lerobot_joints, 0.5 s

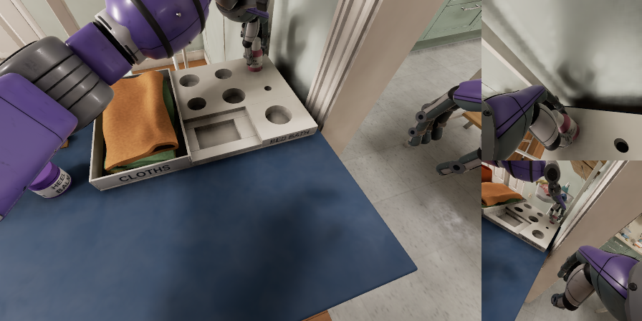R joints 114 87 -60 144 81 -71 39, 405 -228 122, 0 0 -100, 94 35 0, 34, tips 15 22 124, 21 71 126, 4 71 125, -12 72 122. L joints 110 19 -59 68 53 -69 20, 713 46 65, 3 -4 -100, -93 37 -4, 30, tips 14 -22 124, 24 -68 125, 7 -66 126, -10 -43 55. Torso joints 266. Base. Head 8 56. Camera 198 10 355, 55 8 -83, 14 -99 0
{"right_j1.pos": 113.5, "right_j2.pos": 86.9, "right_j3.pos": -60.5, "right_j4.pos": 143.7, "right_j5.pos": 80.6, "right_j6.pos": -70.8, "right_j7.pos": 39.1, "right_grip.pos": 35, "right_thumb_x.pos": 14.9, "right_thumb_y.pos": 22.3, "right_thumb_z.pos": 124.4, "right_index_x.pos": 20.9, "right_index_y.pos": 70.9, "right_index_z.pos": 125.6, "right_middle_x.pos": 3.9, "right_middle_y.pos": 71.4, "right_middle_z.pos": 125.5, "right_ring_x.pos": -12.2, "right_ring_y.pos": 71.7, "right_ring_z.pos": 121.7, "left_j1.pos": 109.9, "left_j2.pos": 18.9, "left_j3.pos": -58.8, "left_j4.pos": 68.3, "left_j5.pos": 53.1, "left_j6.pos": -69.4, "left_j7.pos": 20.3, "left_grip.pos": 31, "left_thumb_x.pos": 14.4, "left_thumb_y.pos": -22.2, "left_thumb_z.pos": 124.3, "left_index_x.pos": 23.9, "left_index_y.pos": -67.9, "left_index_z.pos": 125.4, "left_middle_x.pos": 6.6, "left_middle_y.pos": -66.4, "left_middle_z.pos": 125.5, "left_ring_x.pos": -9.8, "left_ring_y.pos": -42.7, "left_ring_z.pos": 55.4, "t1.pos": 265.5, "forward.pos": 0.0, "left.pos": 0.0, "turn_left.pos": 0.0, "pan.pos": 7.9, "tilt.pos": 56.0}

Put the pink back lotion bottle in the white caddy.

{"right_j1.pos": 113.5, "right_j2.pos": 86.9, "right_j3.pos": -60.5, "right_j4.pos": 143.7, "right_j5.pos": 80.6, "right_j6.pos": -70.9, "right_j7.pos": 39.2, "right_grip.pos": 35, "right_thumb_x.pos": 14.8, "right_thumb_y.pos": 21.6, "right_thumb_z.pos": 124.5, "right_index_x.pos": 20.9, "right_index_y.pos": 70.8, "right_index_z.pos": 125.7, "right_middle_x.pos": 3.9, "right_middle_y.pos": 71.6, "right_middle_z.pos": 125.6, "right_ring_x.pos": -12.4, "right_ring_y.pos": 71.2, "right_ring_z.pos": 121.9, "left_j1.pos": 109.9, "left_j2.pos": 18.9, "left_j3.pos": -58.7, "left_j4.pos": 68.3, "left_j5.pos": 53.1, "left_j6.pos": -69.3, "left_j7.pos": 20.2, "left_grip.pos": 50, "left_thumb_x.pos": 14.8, "left_thumb_y.pos": -11.8, "left_thumb_z.pos": 124.4, "left_index_x.pos": 23.3, "left_index_y.pos": -79.2, "left_index_z.pos": 125.5, "left_middle_x.pos": 6.8, "left_middle_y.pos": -79.4, "left_middle_z.pos": 125.6, "left_ring_x.pos": -9.8, "left_ring_y.pos": -40.7, "left_ring_z.pos": 60.4, "t1.pos": 265.5, "forward.pos": 0.0, "left.pos": 0.0, "turn_left.pos": 0.0, "pan.pos": 7.9, "tilt.pos": 55.9}
